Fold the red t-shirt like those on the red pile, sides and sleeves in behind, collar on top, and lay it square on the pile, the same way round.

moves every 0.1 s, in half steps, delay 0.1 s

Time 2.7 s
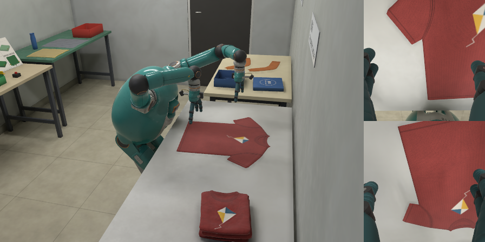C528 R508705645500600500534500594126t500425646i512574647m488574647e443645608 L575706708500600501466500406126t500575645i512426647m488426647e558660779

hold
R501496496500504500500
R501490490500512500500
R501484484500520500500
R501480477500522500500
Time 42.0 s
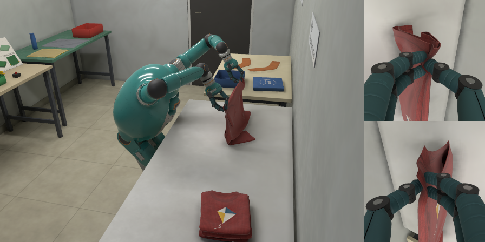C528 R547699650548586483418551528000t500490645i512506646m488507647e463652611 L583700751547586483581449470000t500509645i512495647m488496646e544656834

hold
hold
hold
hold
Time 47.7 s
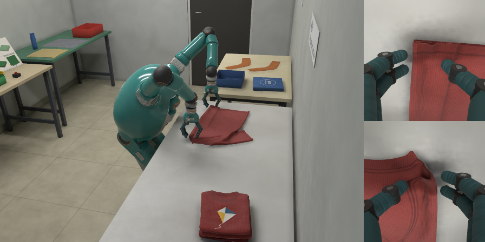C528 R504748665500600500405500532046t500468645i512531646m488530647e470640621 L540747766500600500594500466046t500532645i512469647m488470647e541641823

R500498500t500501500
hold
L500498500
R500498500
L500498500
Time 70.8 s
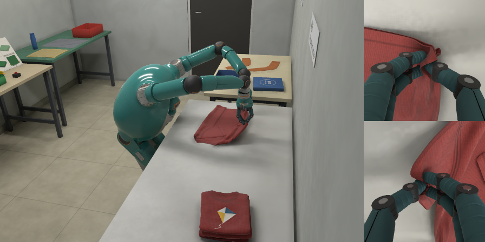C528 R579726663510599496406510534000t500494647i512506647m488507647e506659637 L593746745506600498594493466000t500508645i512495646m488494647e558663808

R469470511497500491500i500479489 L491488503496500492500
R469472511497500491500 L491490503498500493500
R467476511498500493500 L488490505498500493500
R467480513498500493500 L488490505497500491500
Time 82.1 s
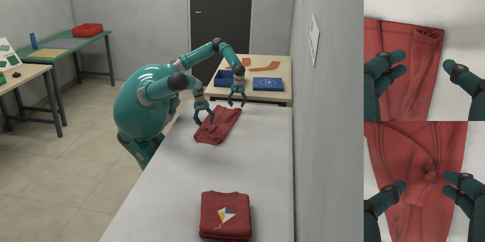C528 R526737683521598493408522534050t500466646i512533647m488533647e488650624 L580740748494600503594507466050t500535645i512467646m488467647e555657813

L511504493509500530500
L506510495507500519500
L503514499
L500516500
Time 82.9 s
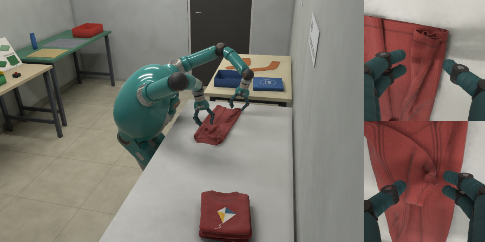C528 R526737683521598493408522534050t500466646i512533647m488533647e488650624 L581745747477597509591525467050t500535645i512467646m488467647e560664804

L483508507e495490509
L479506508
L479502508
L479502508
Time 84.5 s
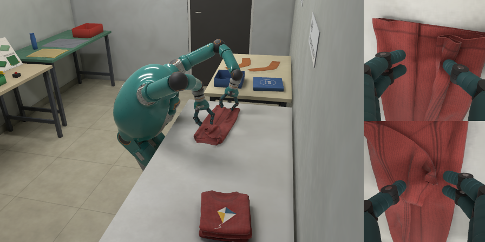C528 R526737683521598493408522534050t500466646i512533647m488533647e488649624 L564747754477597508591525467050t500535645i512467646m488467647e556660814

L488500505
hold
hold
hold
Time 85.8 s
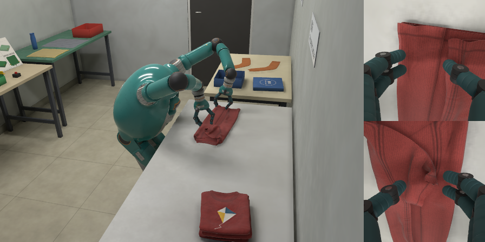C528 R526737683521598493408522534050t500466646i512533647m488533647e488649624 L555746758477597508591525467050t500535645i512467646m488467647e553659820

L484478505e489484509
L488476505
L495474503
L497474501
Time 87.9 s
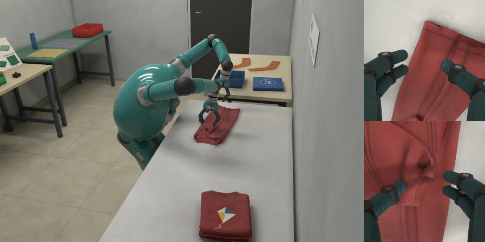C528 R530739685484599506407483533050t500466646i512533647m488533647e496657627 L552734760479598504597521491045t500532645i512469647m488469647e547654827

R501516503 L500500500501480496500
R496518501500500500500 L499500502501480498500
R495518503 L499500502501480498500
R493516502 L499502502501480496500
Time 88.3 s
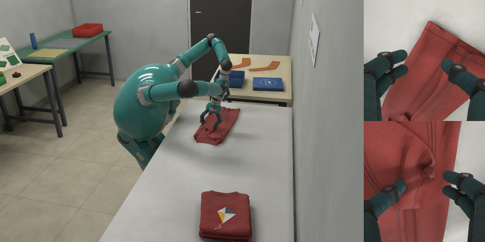C528 R531742685477597509409475533050t500466646i512533647m488533647e499660628 L552734760481598503598519507046t500532646i512469647m488469647e546653828

R491512501 L500502500501480496500
R484508503 L498502499501480496500
R477506505 L499502502501480496500
R475502505e492490498 L499500504501480496500
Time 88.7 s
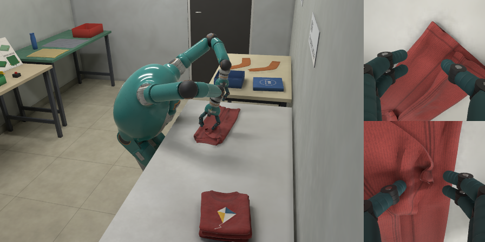C528 R529745686477597508409475533050t500466646i512533647m488533647e499661627 L552734760484599501596516522046t500532646i512469647m488469647e546653829

R474500504 L499500502501480498500e499510510
R474500504 L499502502501480498500
R475500505 L499502502503480497500
R474500504 L500500500501480496500
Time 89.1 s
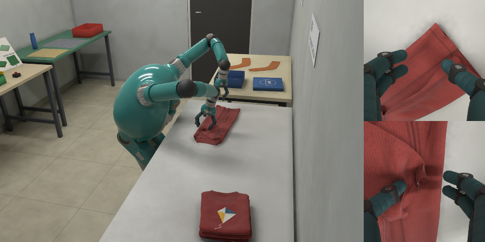C528 R523746687477597508409475533050t500466646i512533647m488533647e498660627 L552735761486599499592514536046t500532646i512469647m488469647e545655831

R472500504 L498502499501480496500
R474500504 L499502502501480496500
R473500506 L499502502501480496500
R471500506 L499502502501480498500
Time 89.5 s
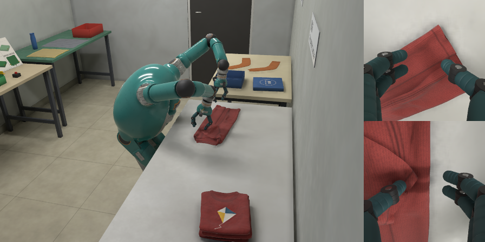C528 R517746688477597508409476533050t500466646i512533647m488533647e496659625 L551735761489599499586510550046t500532646i512469647m488469647e545654832

R472500504 L499500502501480498500
R474500504 L499500502501480496500
R475498505 L500502500503480497500
R478490504 L500502500503480497500
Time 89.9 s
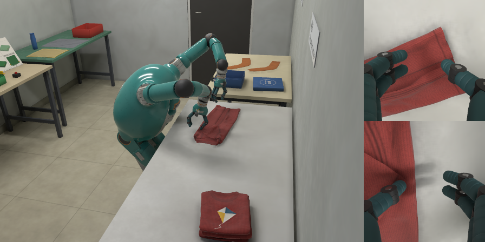C528 R511746690477597508409475533050t500466646i512533647m488533647e495658624 L551735761491600498578508563046t500532646i512469647m488469647e544654833

R482482503 L499500502501480496500
R489478503 L497500501501480496500e500508508
R495478503 L499502502501480498500
R500478500e492486504 L499502502501480498500
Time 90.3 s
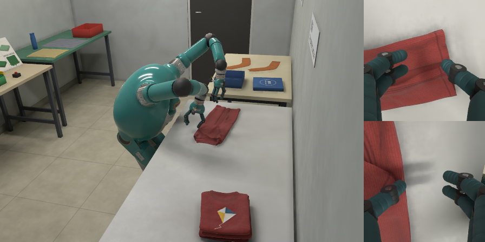C528 R507742691477597509409476533050t500466646i512533647m488533647e493656624 L551735762494600498567505574046t500532646i512469647m488469647e544655833

R503478499e492482506 L500502500501480496500
R502478501e493488502 L498502499501480496500
R504480501 L497502501501480496500
R506480500 L499500502501480496500
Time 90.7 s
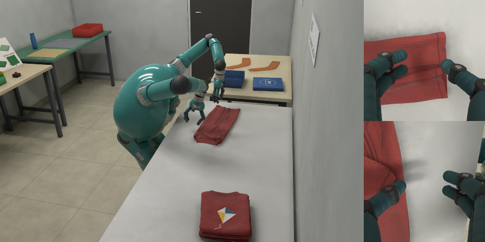C528 R508737691477597509409475533050t500466646i512533647m488533647e491653624 L551736762497600499556503583046t500532646i512469647m488469647e544655833

R508482500 L501502503501480496500
R510482501 L499502502501480498500
R510484501 L497502501503482499500
L500500500503490499500
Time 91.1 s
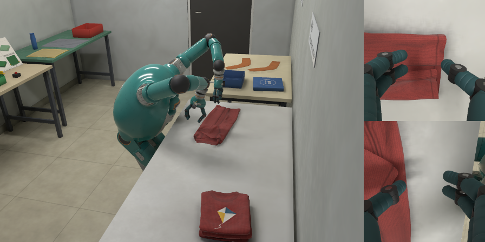C528 R509733691477597509409475533050t500466646i512533647m488533647e490652624 L551736762499600499542501591046t500532646i512469647m488469647e544655833

R502498501 L500500500501496498500
hold
hold
R515494498501490498500m500499500
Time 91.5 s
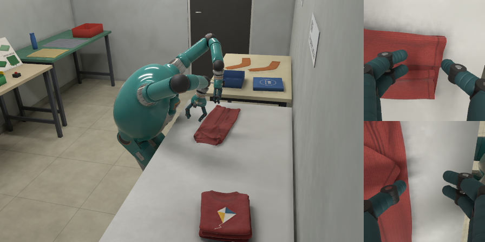C528 R510732691477597509409475533050t500466646i512533647m488533647e490652624 L551736762500600500538500593046t500532646i512469647m488469647e544654833

R532490498501480496500t500504499i500497499m500496499
R542488501501476496500t500502500i500498500m500498500
R544486501501476496500t500504499i500497499m500497499 L502502501
R545486504501476496500t500500501i500500501m500501500
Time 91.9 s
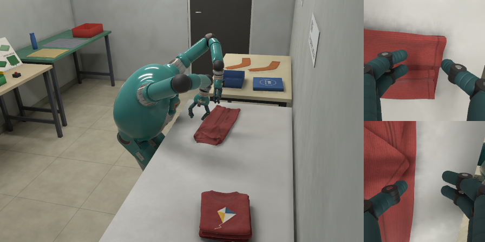C528 R516730691478597507405477522046t500468645i512532646m488531647e492652626 L551736762500600500538500593046t500532646i512469647m488469647e544654833

R547488504501476496500t500499500m500501500 L500502500
R550490507501476496500
R551490510502478494500e522498524 L500502500
R551492512502476494500 L500502500
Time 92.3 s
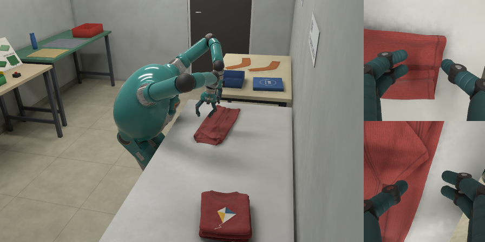C528 R526728691479598504402479504047t500468645i512532647m488531646e497653630 L551737762500600500538500593046t500532646i512469647m488469647e544654833

R550496516501476496500
R553500519503478497500
R555500524504478495500 L500502500
R558502529502476494500
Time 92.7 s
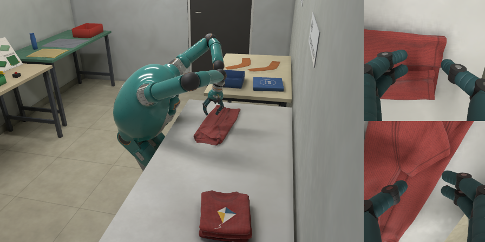C528 R537726694482598502403482486047t500468645i512532647m488531646e503655636 L551737762500600500538500593046t500532646i512469647m488469647e544655833

R559502533501476496500 L500502500
R560502536501476496500 L500502500
R559502539504476495500
R554504542504476495500
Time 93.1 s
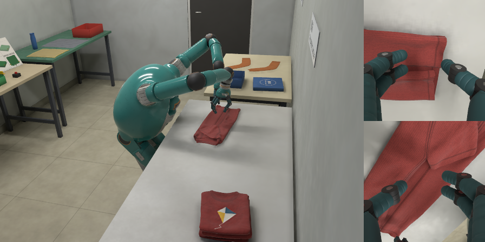C528 R550727701484599500406485469047t500468645i512532647m488531646e511658646 L551737762500600500538500593046t500532646i512469647m488469647e544655833

R551504545502478494500 L500502500
R548504548502478494500
R541504549501476496500
R533504550501476496500 L500502500
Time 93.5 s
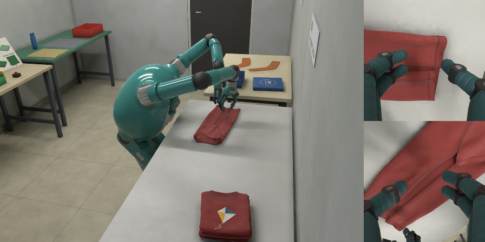C528 R562727710488599499413489453047t500468645i512532647m488531646e518662658 L551738762500600500538500593046t500532646i512469647m488469647e544655832

R528506551504478495500e515508553
R526508552504476495500
R524510551502476494500
R522514551502478494500 L500502500
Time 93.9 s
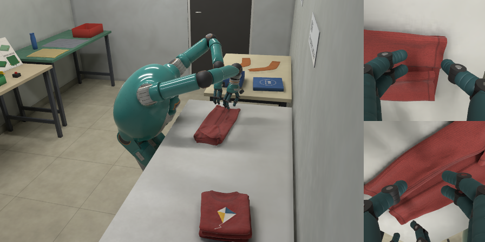C528 R569728721491600499423492437047t500468645i512532647m488531646e522665670 L551738762500600500538500593046t500532646i512469647m488469647e544655832

R522516549504478495500
R520518548503476497500 L500502500
R520520548501476496500
R519520548502476494500 L500502500
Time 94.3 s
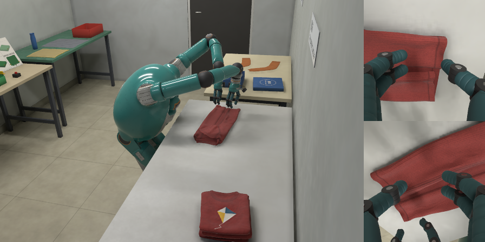C528 R574732732494600499435495425047t500468645i512532647m488531646e524669682 L551738762500600500538500593046t500532646i512469647m488469647e544655832

R517520545504478495500
R516518543504478495500
R515518540501476496500 L500502500
R513518538501476496500
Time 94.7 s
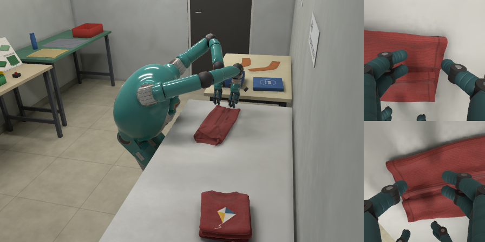C528 R578736742497600499449498414047t500467645i512532647m488531646e524674693 L551738762500600500538500593046t500532646i512469647m488469647e544655832

R512516535502478494500
R508508521
R503502505501496498500
hold
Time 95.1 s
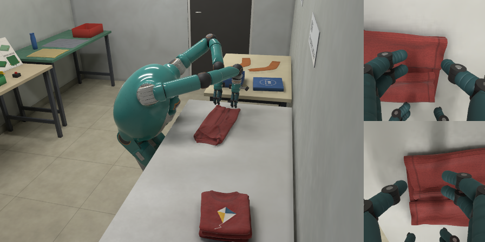C528 R580739749500600500462500408047t500467645i512532647m488531646e523678702 L551739762500600500538500593046t500532646i512469647m488469647e545655832

hold
R500508500 L500508500
R501514498 L500516500
R501520496 L499522497
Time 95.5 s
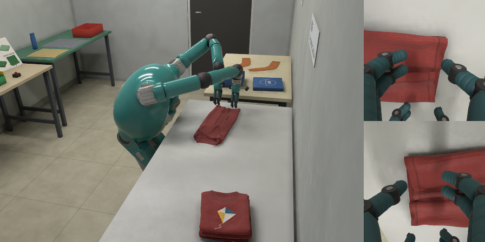C528 R580739749500600500462500407047t500467645i512532647m488531646e523679701 L551739762500600500538500593046t500532646i512469647m488469647e545655832

R501524496 L499526497
R499528496 L501528498
R499528496 L500528500
R500526494 L500528500
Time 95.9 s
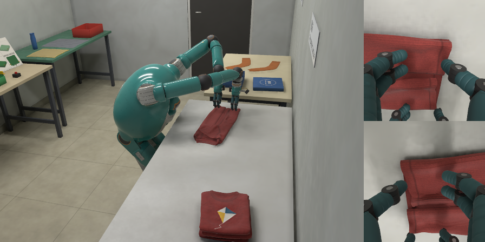C528 R580745748500600500462500407047t500467645i512532647m488531646e523681700 L551745762500600500538500593046t500532646i512469647m488469647e547657830

R500524494 L498528499
R501520496 L498524499
R501516498 L501518498
R501510498 Le502498492
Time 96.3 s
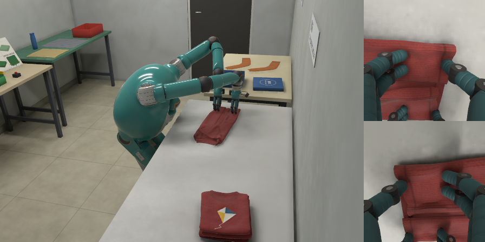C528 R581750746500600500462500407047t500467645i512532647m488531646e524684699 L551750762500600500538500593046t500532646i512469647m488469647e549659829

L500504500
R500508500 Lm500499500
hold
R500508500502500501500t500501501
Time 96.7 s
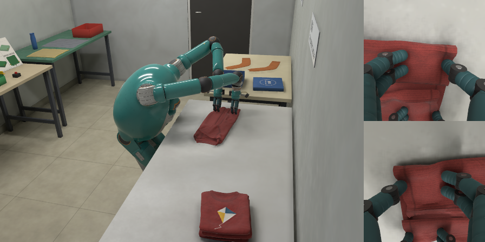C528 R580750746500600499462500407047t500467645i512531647m488531646e524684699 L551751762501600500538500593046t500532646i512470646m488470646e549659828

R500506500
Li500499500m500498500
hold
R500506500t500501500m500501501 Li500498501
hold
Ri500501500
Rt500506500i500496500m500496501 Lt500496500i500503501m500503501
Ri500495500m500495500 Lt500495500i500505500m500504500
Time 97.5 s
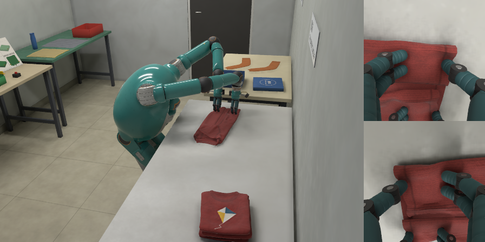C528 R580750746500600500462500407046t500468646i512531647m488531647e524684698 L551751762500600500538500593046t500532646i512469647m488469646e549659828

Rt500506500m500494500 Lt500495500i500505500m500505500
R502506501t500506499i500495500m500494499 Lt500495500i500505500m500505500
Rt500506500i500495500m500494500 Lt500495500i500505500m500505500
Rt500506500i500495500m500495500 Lt500495500i500505500m500505500
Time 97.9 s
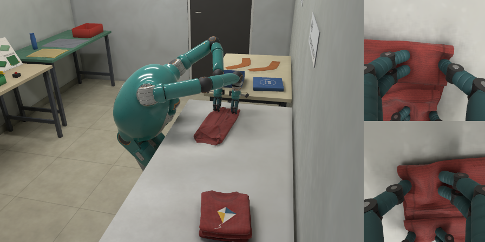C528 R580750746500600500462500407035t500474646i512527647m488526647e524684698 L551751761500600500538500593037t500527646i512473647m488473646e549659828

Rt500505500i500495500m500495500 Lt500495500i500505500m500505500
Rt500506500i500495500m500495500 Lt500495500i500505500m500505500
Rt500506500i500495500m500495500 Lt500495500i500505500m500505500
Rt500505500i500496500m500495500 Lt500495500i500505500m500505500
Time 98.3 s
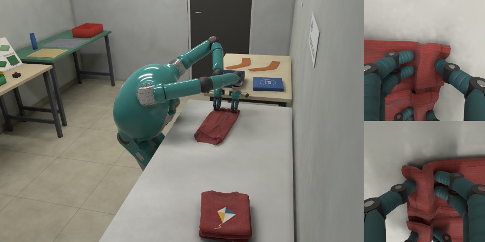C528 R581750746500600500462500407024t500480646i512521646m488520647e524684698 L551751762500600500538500593026t500522645i512478646m488479646e549659828

Rt500505500i500496500m500495500 Lt500495500i500505500m500505500
Rt500505500i500496500m500495500 Lt500495500i500504500m500505500
Rt500506500i500495500m500495500 Lt500495500i500505500m500505500
Rt500506500i500495500m500494500 Lt500495500i500505500m500505500
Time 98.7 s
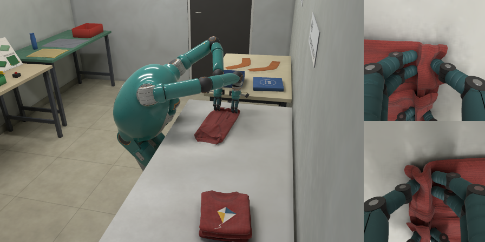C528 R581750746500600500462500407014t500486646i512517646m488516647e524684698 L551751762501600500538500593016t500517646i512483646m488484647e549659828

Rt500506500i500495500m500494500 Lt500495500i500505500m500505500
Rt500502499i500495500m500494499 Lt500494500i500506500m500506500
Rt500501499i500494500m500493499 Lt500500499m500506499
Ri500494499m500493499 Li500507499m500507499
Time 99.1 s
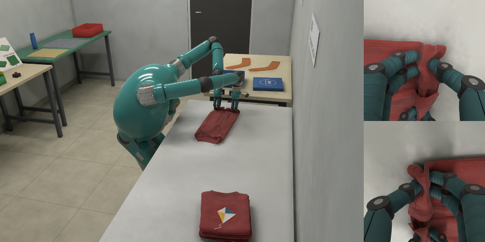C528 R581750746500600500462500407007t500489646i512514647m488512648e524684698 L551751761501600500538500593009t500513646i512486648m488488648e549658828

Ri500493499m500493499 Li500502499m500507499
Ri500493499m500495499 Lm500507499
Rm500498499 Lt500499500m500507499
Rt500507497i500495497m500493497 Lm500508499
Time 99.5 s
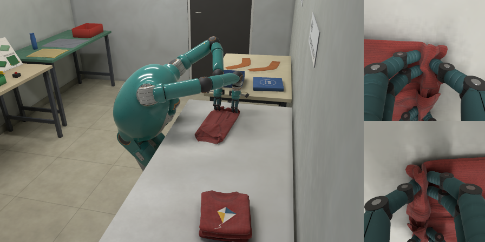C528 R580750746500600500462500407006t500487646i512510648m488509648e524684698 L551751761501600500538500593009t500516646i512487647m488492648e549659828

Rt500517492i500487494m500485494 Lt500490496i500508497m500509496
Rt500526486i500481490m500479489 Lt500480491i500516494m500516492
Rt500527485i500479490m500478489 Lt500474486i500521490m500521487
Lm500521488
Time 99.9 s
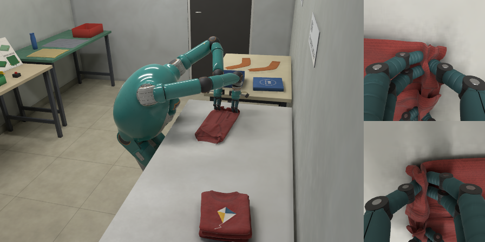C528 R581750746500600500462500407002t500489645i512509647m488508647e524684698 L551751761501600500538500593001t500512644i512492645m488494647e549659828

Li500516492
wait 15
R501492498 L500490500
R499478496 L499476497
R498468493i500480490 L497466495
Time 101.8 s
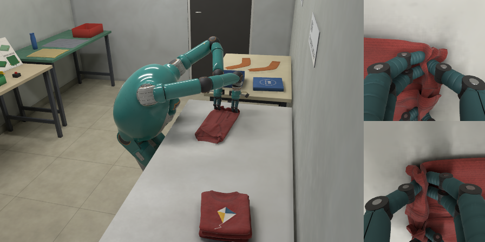C528 R580749746500600500462500407002t500489645i512509647m488508647e524683698 L551750761500600500538500593000t500510643i512494645m488494647e549658828

R496464492 L496464492502500501500
R495462490502500501500 L495462488
R496460486 L493462487502500501500
R496460486503500499500 L494460486503500499500
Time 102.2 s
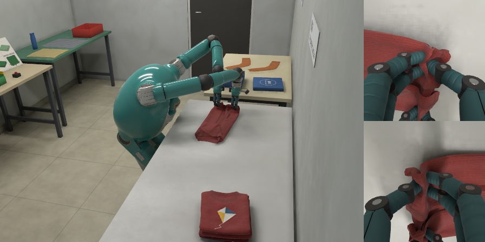C528 R580742745500600501462501407002t500489645i512509647m488508647e524679695 L550743760500600500538499593000t500510643i512494645m488495647e547656828

R494462486 L493462483503500499500e497476484
R493460481503500499500 L491460481503500499500e497476482
R492460479 L491460481e496476480
R491460476503500499500 L490462478504500499500
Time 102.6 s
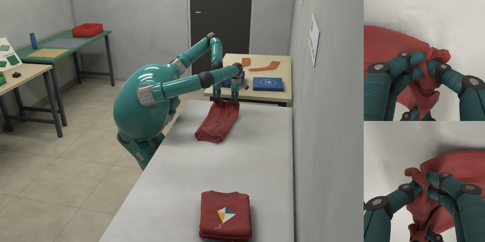C528 R578733741501600503462503407002t500489645i512509646m488508647e524673688 L549734756501600502538498593000t500510643i512494645m488495647e546651825

R491460476504500499500 L489462476
R489460474504500499500 L487460473504500499500
R488464471 L486462471504500499500
R489464469504500499500 L485464468504500499500
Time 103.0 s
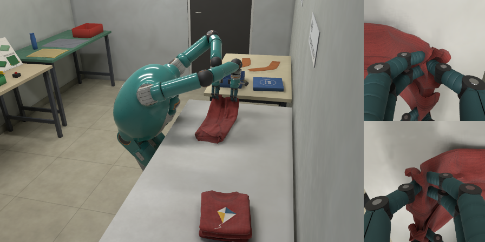C528 R576725736502600505462505408002t500489645i512509646m488508647e523667680 L546726751502600505538495592000t500510643i512494645m488495647e546646820

R487464467505500497500e489472455 L485466466504500499500
R486466464505500497500e487472454 L486466464504500499500
R487468462504500499500 L483468461505500497500
R485472460504500499500 L482472459505500497500
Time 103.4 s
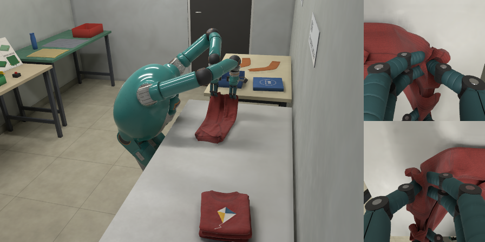C528 R573717729503600508462509408002t500489645i512509646m488508647e521661670 L543718744503600508538491592000t500510643i512494645m488495647e546640811

R484472457505500497500 L482474457505500497500
R484476457507500498500 L482476457505500497500
R482478457507500498500 L480478456506500500500e488476444
R483482455506500500500m500478489 L481482454506500500500
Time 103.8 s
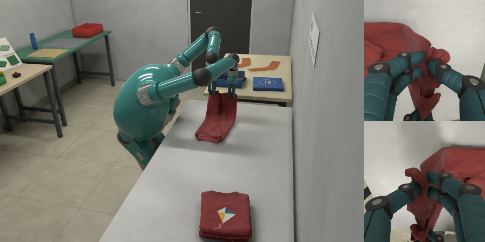C528 R570711720505599513463514408002t500489645i512509646m488508647e517658659 L540712735505599512537487592000t500510643i512494645m488495647e545636799

R483484455504500499500 L479484454505500497500
R483488455505500497500 L479490454505500497500
R481490452507500498500 L480492452507500498500
R481496452507500498500 L480496452507500498500
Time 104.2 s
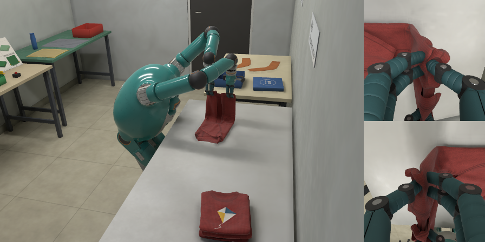C528 R566708711506598517463518409002t500489645i512509646m488508647e512657647 L535709725506598517537482591000t500510643i512494645m488495647e542632786

R481500452507500498500 L480498452505500497500
R483502453507500498500e467502452 L480502452505500497500e477494438
R484504457505500497500 L480506456505500497500e476496442
R489504474503500499500 L487504473
